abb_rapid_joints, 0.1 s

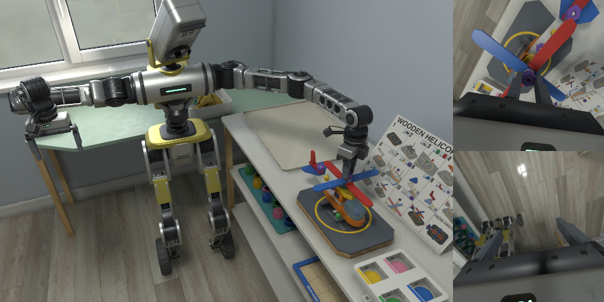R joints 133 82 -104 110 106 -114 31, 330 -399 339, 0 0 -100, 0 -100 0, 110. L joints 94 47 -93 41 92 -92 -156, 551 478 202, 0 0 -100, -50 87 0, 25. Torso joints 393. Base. Camera 1312 -118 917, -80 20 -57, 27 96 -4
T_ROB_R: MoveAbsJ [132.7,82.3,-104.0,110.1,105.8,-114.5,30.6], vmax, fine, tool0;
T_ROB_R: g_MoveTo 110.0;
T_ROB_L: MoveAbsJ [93.9,47.0,-93.2,40.8,91.9,-91.8,-156.3], vmax, fine, tool0;
T_ROB_L: g_MoveTo 25.1;
Set_torso [393.5];
Set_base [0.0,0.0,0.0];

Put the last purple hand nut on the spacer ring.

T_ROB_L: MoveAbsJ [93.3,46.7,-91.6,40.0,90.8,-92.2,-130.3], vmax, fine, tool0;
T_ROB_L: g_MoveTo 38.1;
